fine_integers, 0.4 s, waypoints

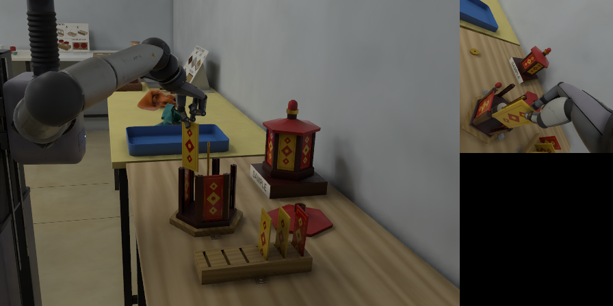R 400 -100 282, 4 3 -100, 86 51 5, 0, tips 12 30 105, 14 43 105, 5 37 57, -8 35 50. Base. Camera 343 -1185 564, 13 94 -31, 99 -13 4
40048,-10013,28169,15504,27074,720,0,1239,3045,10461,1396,4308,10540,531,3704,5724,-821,3480,5050,0,0,0

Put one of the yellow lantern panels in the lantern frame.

40115,-9998,27245,15575,27052,585,0,1336,3630,10290,1404,4255,10422,535,3703,5645,-820,3479,5059,-5,-4,0
